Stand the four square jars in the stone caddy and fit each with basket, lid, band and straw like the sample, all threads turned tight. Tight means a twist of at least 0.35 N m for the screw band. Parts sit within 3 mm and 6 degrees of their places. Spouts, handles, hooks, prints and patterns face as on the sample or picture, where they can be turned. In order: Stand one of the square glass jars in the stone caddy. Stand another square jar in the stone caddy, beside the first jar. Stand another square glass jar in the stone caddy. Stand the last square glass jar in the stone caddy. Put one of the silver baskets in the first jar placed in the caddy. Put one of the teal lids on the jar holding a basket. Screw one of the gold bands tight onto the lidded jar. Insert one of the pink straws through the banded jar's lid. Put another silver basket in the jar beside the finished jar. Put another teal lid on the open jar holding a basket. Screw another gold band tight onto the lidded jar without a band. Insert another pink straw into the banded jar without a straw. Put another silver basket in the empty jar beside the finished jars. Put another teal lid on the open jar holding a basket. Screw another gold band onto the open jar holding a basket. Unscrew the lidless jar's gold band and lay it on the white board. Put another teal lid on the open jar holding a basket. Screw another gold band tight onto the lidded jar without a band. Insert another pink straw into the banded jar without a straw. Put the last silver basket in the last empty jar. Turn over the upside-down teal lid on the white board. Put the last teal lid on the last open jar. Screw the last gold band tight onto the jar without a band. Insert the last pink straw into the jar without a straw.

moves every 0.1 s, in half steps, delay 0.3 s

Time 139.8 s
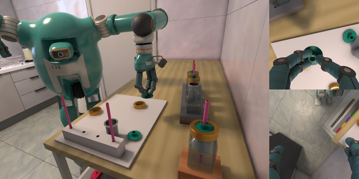C522 R371510373500600500597500524126t500425646i512574647m488574647e300448398 L511554382500600500438500422007t500511645i512488646m488488646e529490454

L619478531499468498500
L614484526499472498500
L602490522500476500500
L574504514500482500500
L549514507499490498500
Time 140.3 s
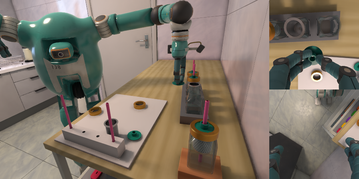C522 R371510373500600500597500524126t500425646i512574647m488574647e300447398 L543548391499600500462500407007t500511645i512488646m488488646e532486464

L524512503
hold
L500500500
hold
L500502500
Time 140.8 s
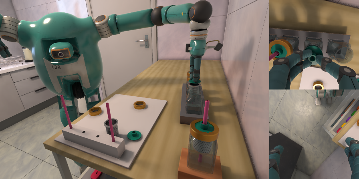C522 R371510373500600500597500524126t500425646i512574647m488574647e300447398 L554549393499600500471500404007t500511645i512488646m488488646e532487464

L497506499
L497508499
L498510501
L500510500
L500508500
hold
